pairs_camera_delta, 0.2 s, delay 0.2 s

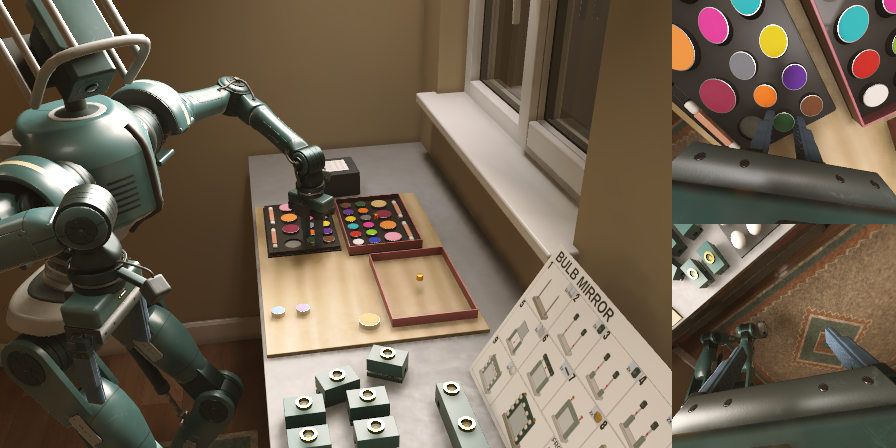R -275 175 870, 3 88 48, -21 47 -86, 110. L -58 33 1706, 2 88 48, 79 28 -55, 28. Base. Camera 878, -3 -88 -48

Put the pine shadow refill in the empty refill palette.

L: position x=+0 y=+2 z=+1 rotation rx=-0.1 ry=-0.1 rz=-0.1 grip=-3 | base forward=+0 left=+0 turn_left=+0.0
